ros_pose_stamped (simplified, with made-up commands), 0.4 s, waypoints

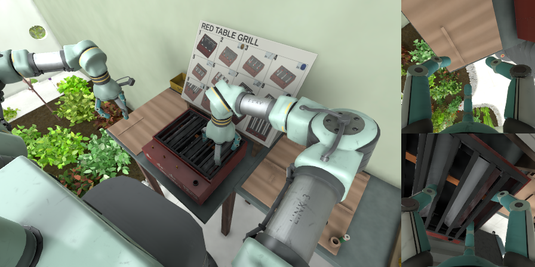R 478 -3 93, -2 2 -100, -18 -98 -2, 97, tips 0 -67 146, 40 29 147, -42 30 146. L 412 420 140, 0 0 -100, -11 -99 0, 74, tips 0 45 147, 39 -22 146, -39 -23 146. Base. Camera 117 -200 676, 51 39 -77, 54 -84 -7
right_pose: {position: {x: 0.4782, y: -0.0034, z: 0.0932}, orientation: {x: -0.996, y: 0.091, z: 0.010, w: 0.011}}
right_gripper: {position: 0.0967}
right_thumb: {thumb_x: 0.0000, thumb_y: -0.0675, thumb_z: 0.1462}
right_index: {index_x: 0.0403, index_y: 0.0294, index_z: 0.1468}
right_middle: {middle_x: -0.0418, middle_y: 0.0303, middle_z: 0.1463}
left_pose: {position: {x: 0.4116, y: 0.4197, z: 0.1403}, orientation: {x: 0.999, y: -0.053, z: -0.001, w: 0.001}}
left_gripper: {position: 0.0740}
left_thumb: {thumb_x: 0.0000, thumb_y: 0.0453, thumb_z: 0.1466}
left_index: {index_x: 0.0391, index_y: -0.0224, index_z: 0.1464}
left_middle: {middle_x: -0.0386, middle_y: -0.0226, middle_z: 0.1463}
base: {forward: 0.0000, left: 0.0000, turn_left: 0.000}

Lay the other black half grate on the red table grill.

right_pose: {position: {x: 0.4776, y: -0.0029, z: 0.0874}, orientation: {x: -0.996, y: 0.091, z: 0.002, w: 0.010}}
right_gripper: {position: 0.0819}
right_thumb: {thumb_x: 0.0000, thumb_y: -0.0433, thumb_z: 0.1470}
right_index: {index_x: 0.0231, index_y: 0.0136, index_z: 0.1434}
right_middle: {middle_x: -0.0236, middle_y: 0.0131, middle_z: 0.1429}
left_pose: {position: {x: 0.4116, y: 0.4197, z: 0.1403}, orientation: {x: 0.999, y: -0.053, z: -0.002, w: 0.001}}
left_thumb: {thumb_x: 0.0000, thumb_y: 0.0454, thumb_z: 0.1465}
left_index: {index_x: 0.0398, index_y: -0.0223, index_z: 0.1470}
left_middle: {middle_x: -0.0385, middle_y: -0.0224, middle_z: 0.1462}
base: {forward: -0.0001, left: -0.0002, turn_left: -0.001}
